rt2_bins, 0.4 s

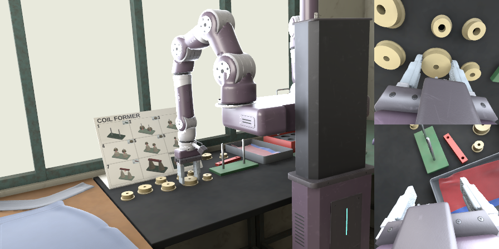R 338 -164 149, 6 68 -73, 99 -11 -2, 93. L 299 264 19, 1 0 -100, 8 -100 0, 57. Base. Camera -832 747 460, 90 -39 -18, -41 -91 -7

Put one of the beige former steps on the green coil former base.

0 128 128 128 128 128 128 4 128 128 155 128 128 128 127 128 128 128
